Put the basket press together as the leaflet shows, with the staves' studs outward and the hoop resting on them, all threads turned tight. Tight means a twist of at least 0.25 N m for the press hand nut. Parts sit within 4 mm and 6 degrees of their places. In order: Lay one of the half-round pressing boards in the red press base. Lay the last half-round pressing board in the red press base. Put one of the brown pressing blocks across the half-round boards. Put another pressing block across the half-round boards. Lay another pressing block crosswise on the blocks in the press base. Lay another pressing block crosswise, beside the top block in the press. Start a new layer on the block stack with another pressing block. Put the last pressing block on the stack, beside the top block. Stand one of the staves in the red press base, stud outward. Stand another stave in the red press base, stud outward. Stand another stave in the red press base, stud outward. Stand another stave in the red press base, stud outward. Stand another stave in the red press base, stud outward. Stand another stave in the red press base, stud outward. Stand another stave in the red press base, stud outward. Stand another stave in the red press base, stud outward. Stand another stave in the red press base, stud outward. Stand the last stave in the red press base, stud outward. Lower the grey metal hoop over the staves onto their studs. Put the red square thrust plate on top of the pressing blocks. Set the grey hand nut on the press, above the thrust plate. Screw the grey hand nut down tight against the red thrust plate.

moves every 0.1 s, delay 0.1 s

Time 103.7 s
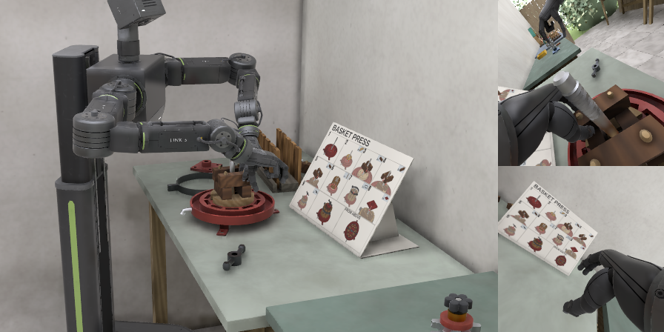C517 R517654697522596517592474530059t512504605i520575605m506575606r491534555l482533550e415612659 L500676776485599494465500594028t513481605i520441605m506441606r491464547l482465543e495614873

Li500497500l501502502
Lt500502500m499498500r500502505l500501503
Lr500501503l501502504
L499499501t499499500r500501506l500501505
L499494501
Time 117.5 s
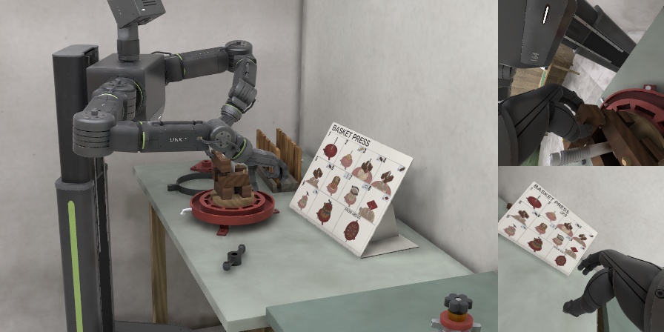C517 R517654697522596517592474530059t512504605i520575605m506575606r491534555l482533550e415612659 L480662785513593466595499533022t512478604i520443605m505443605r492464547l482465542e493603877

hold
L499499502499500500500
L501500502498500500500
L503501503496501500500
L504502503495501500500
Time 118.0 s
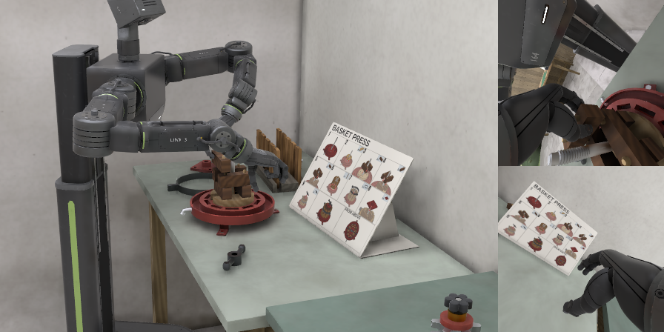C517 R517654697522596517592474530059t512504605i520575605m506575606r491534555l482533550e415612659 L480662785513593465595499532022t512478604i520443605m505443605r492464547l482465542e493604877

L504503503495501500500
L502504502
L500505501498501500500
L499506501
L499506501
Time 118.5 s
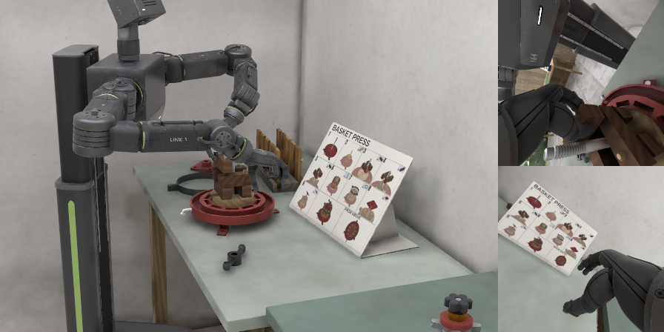C517 R517654697522596517592474530059t512504605i520575605m506575606r491534555l482533550e415612659 L482664785512591460595501531022t512478604i520443605m505443605r492464547l482465542e492607879

L499506501
L499506501
L499505501
hold
hold
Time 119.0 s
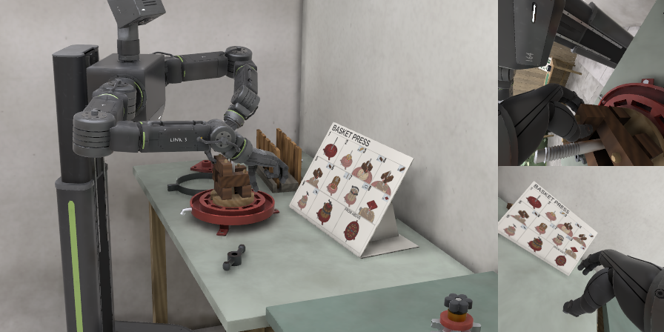C517 R517654697522596517592474530059t512504605i520575605m506575606r491534555l482533550e415612659 L482666785512591460595501531022t512478604i520443605m505443605r492464547l482465542e492609879

hold
Lt502482494i499509497m500510496
Lt501494499i500503500m500503499
Lt500501500i500499500m500499500
Lt500501500i500498500m500499500
Lt500501500i500498500m500498500
Lt500501500i500498500m500498500
Lt500505500i500496500m500496500r500501501l500500501
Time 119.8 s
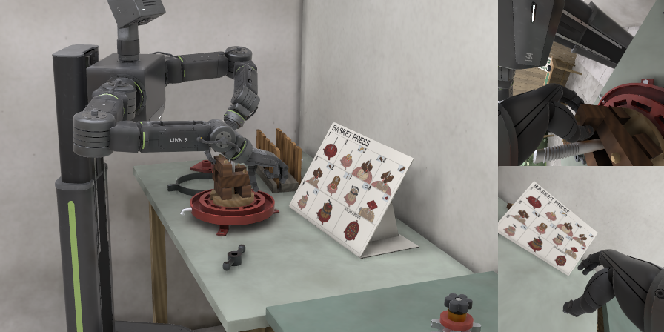C517 R517654697522596517592474530059t512504605i520575605m506575606r491534555l482533550e416612659 L482666785512591460595501531027t512480605i520441605m506441606r492464547l482465542e492609879

Lt501504500l500501503
Li500499500r500502505l501501505
Lr500501504l500500503
L499498501l500500502
L499493501r500500502l500500501
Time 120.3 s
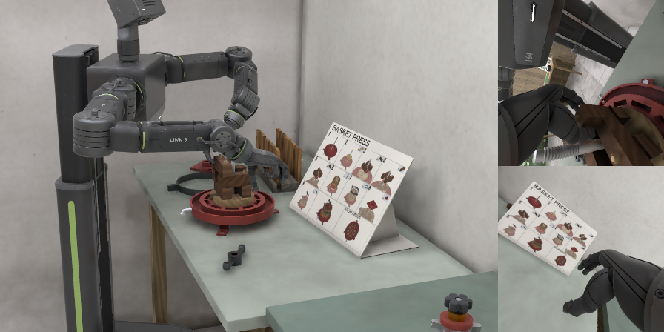C517 R517654697522596517592474530059t512504605i520575605m506575606r491534555l482533550e415612659 L482666785512591460595501531035t513484605i520438605m506437606r492466551l482466547e492609879

L499486501500499500500l500500501e499492501
L499475501500497500500r500500502l500500501e497484504
L500464502501494501500t500499500l500500501e495478505
L503455504501488501500r500500503l501501502e490473511
L507450507502482502500r500500502e486472515
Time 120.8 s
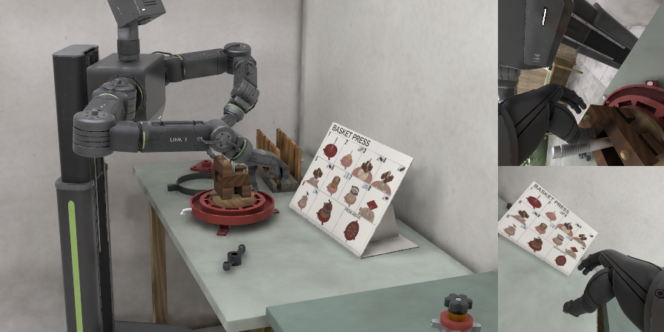C517 R517654697521596517592474530059t512504605i520575605m506575606r491534555l482533550e415612659 L482660785513591460594501534034t513484605i520438605m506437606r492466553l481466548e491605880

L513451511502478502500e482473520
L518457516502477502500e479477523
L524465520502476502500
L528474523502476503500
L530481524502475503500
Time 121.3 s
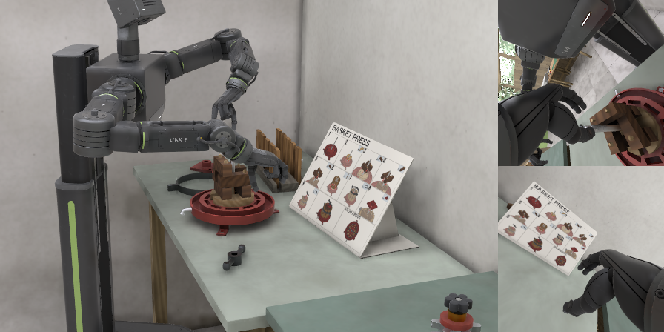C517 R517654697522596517592474530059t512504605i520575605m506575606r491534555l482533550e416612659 L488641790521592468581502559034t513484605i520438605m506437606r492466555l482467550e484594888

L531488525502475503500
L531493524502476503500
L531496524502476503500e485497514
L530499524501476503500e486498512
L529501523501475503500e486498512
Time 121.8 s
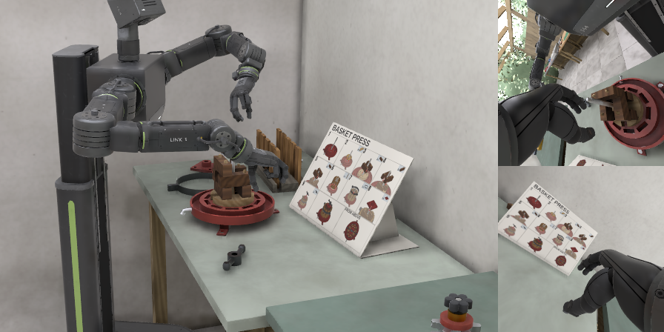C517 R517654697522596517592474530059t512504605i520575605m506575606r491534555l482533550e416612659 L501636800525594479555504583034t513484605i520438605m506437606r492466555l482467550e476593895

L529503523501475503500e488499510
L528504522501476503500
L528505522500476503500
L527506522500476503500
L527507521500476502500
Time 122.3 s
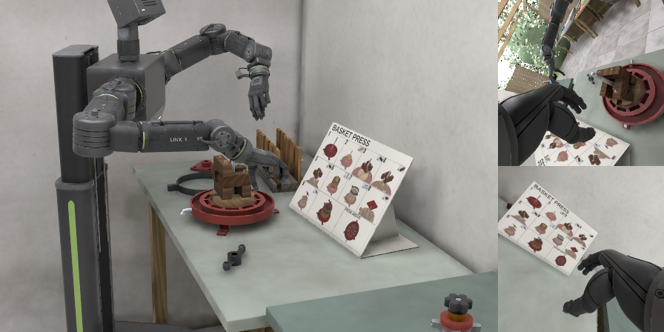C517 R517654697522596517592474530059t512504605i520575605m506575606r491534555l482533550e416612659 L512637809526596488526505596034t513484605i520438605m506437606r492466555l482467550e471592900

L526508521500475502500
L526509520499475502500
L525510520499475503500e496497502
L525510520499476503500
L524509519499477503500
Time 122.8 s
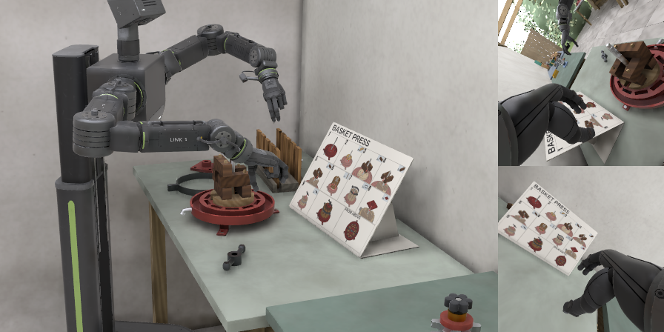C517 R517654697522596517592474530059t512504605i520575605m506575606r491534555l482533550e416612659 L524641819524597497487506599034t513484605i520438605m506437606r492466555l482467550e469593902

L517506514499484501500
L509503508
hold
L500500501500499500500
hold
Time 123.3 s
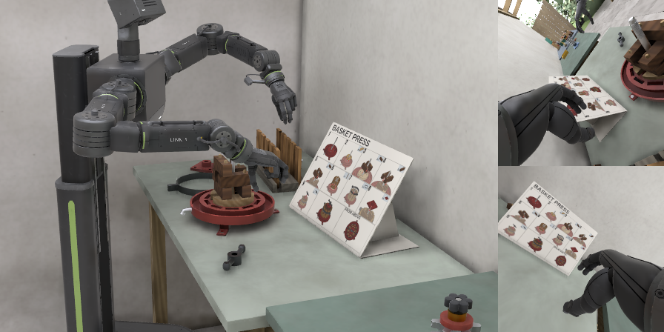C517 R517654697522596517592474530059t512504605i520575605m506575606r491534555l482533550e416612659 L531644824522598501467507594034t513484605i520438605m506437606r492466555l482467550e468593902

hold
L507503507500492501500
L515507513499485501500
L522510518498478502500
L524512519498476502500e504506499
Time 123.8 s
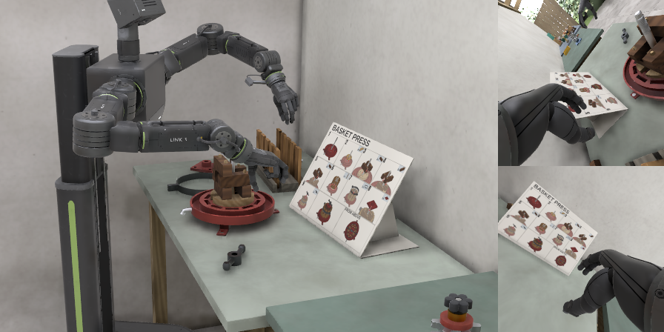C517 R517654697522596517592474530059t512504605i520575605m506575606r491534555l482533550e416612659 L533645825521598502460506591034t513484605i520438605m506437606r492466555l482467550e468592902

L525513520498476502500
L525514519498476502500
L525514520497476501500
L525515520497475501500
L525515520497475501500
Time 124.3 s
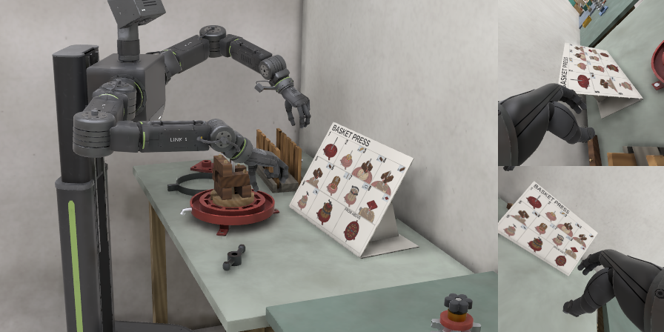C517 R517654697522596517592474530059t512504605i520575605m506575606r491534555l482533550e416612659 L544650834516599505431507572034t513484605i520438605m506437606r492466555l482467550e470595901

L525516520497475501500
L525517520497476501500
L525518520497476500500e513504490
L525519521497476500500
L525520521497475500500
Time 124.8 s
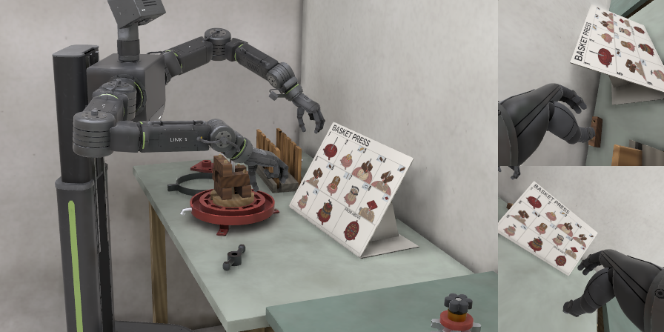C517 R517654697522596517592474530059t512504605i520575605m506575606r491534555l482533550e415612659 L554657842512599506411508544034t513484605i520438605m506437606r492466555l482467550e474597899

L525522521497475500500
L526523521497475499500
L526526521497475499500
L526528521497476499500
L525532520497476499500
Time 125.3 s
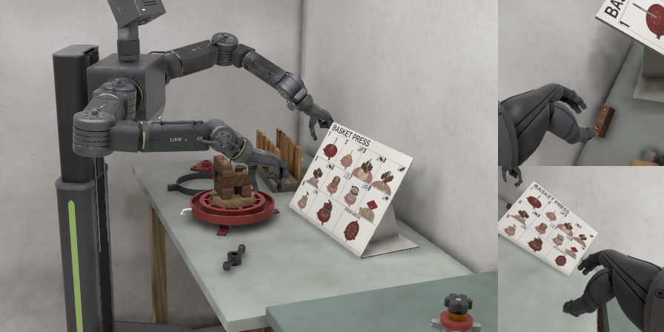C517 R517654697522596517592474530059t512504605i520575605m506575606r491534555l482533550e415612659 L565667850510599505401509510034t513484605i520438605m506437606r492466555l482467550e480601894

L524535519497476498500e521519477
L521538517498477498500m500501500
L517538514498479498500
L511537511499482499500
L506533507499486499500
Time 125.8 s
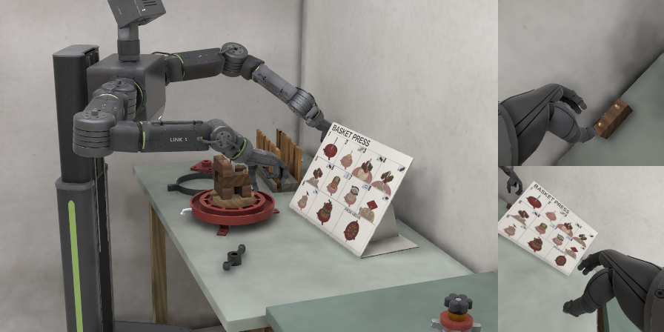C517 R517654697522596517592474530059t512504605i520575605m506575606r491534555l482533550e415612659 L575681858510599504403511476033t513484605i520438605m506438606r492466555l482467550e488609886

L503525504499491499500
L501517501
L499509501
hold
L499501500
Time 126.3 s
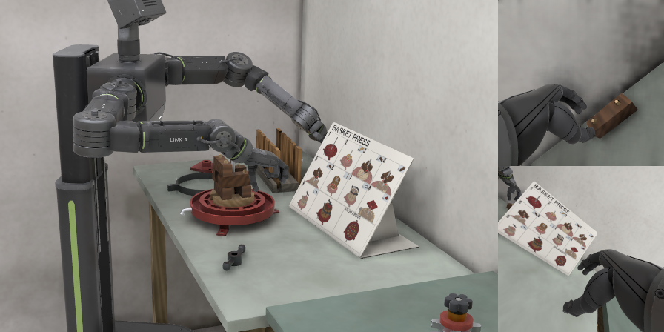C517 R517654697522596517592474530059t512504605i520575605m506575606r491534555l482533550e415612659 L577691860510599504407511464033t513484605i520438605m506438606r492466555l482467550e491615881

hold
hold
hold
L499500501t500503500i500497500m500497500
L500502502
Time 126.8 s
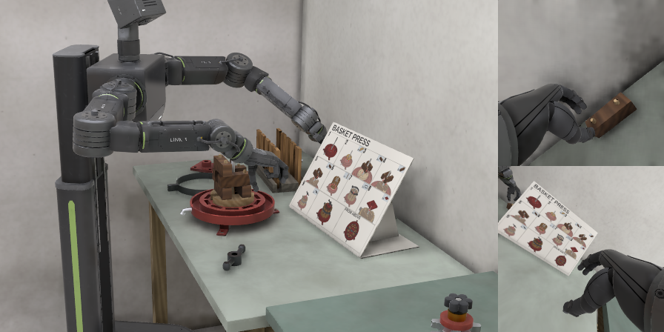C517 R517654697522596517592474530059t512504605i520575605m506575606r491534555l482533550e415612659 L577692859510599504407511464033t513484605i520438605m506438606r492466555l482467550e491616881

L501504502
L502505502
L502506502
L501506502
L501506502
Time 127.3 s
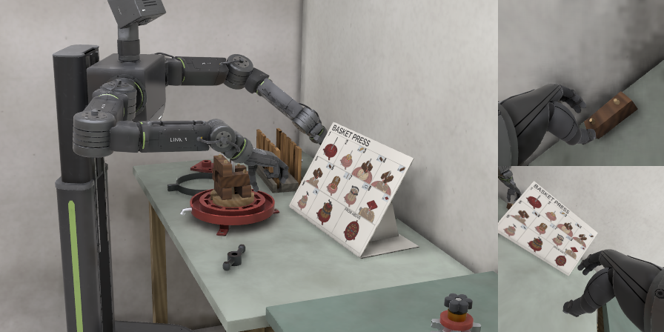C517 R517654697522596517592474530059t512504605i520575605m506575606r491534555l482533550e415612659 L578694860510599504407511464039t513486605i520435605m506435606r492466555l482467550e491617880

L502506502501500499500
L502506502
L502506502
L501505501
hold
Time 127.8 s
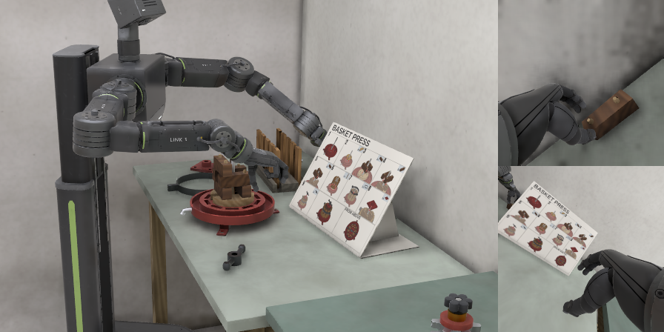C517 R517654697522596517592474530059t512504605i520575605m506575606r491534555l482533550e415612659 L579697861511599505407512464039t513486605i520435605m506435606r492466555l482467550e492619879

L500501501
hold
hold
L499500500
hold
L499501501
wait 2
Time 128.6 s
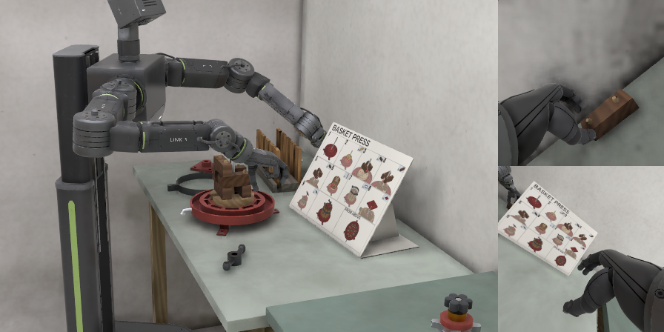C517 R517654697522596517592474530059t512504605i520575605m506575606r491534555l482533550e415612659 L579697861511599505407512464039t513486605i520435605m506435606r492466555l482467550e492620878

L499500500
hold
L499501500
L499503501e503500495
L499505501
L499506501
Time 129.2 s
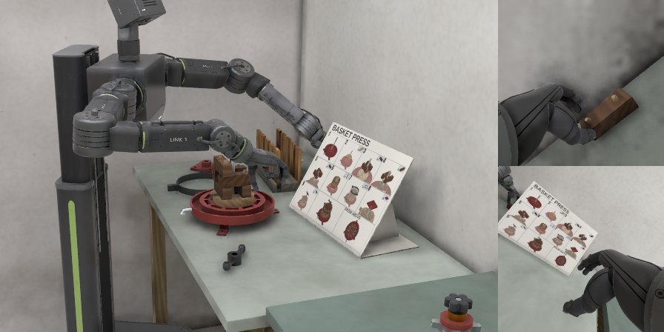C517 R517654697522596517592474530059t512504605i520575605m506575606r491534555l482533550e415612659 L579699861511599505407512464039t513486605i520435605m506435606r492466555l482467550e492620877

L499506500
L498507500
L498507500
L499507501
L499506501
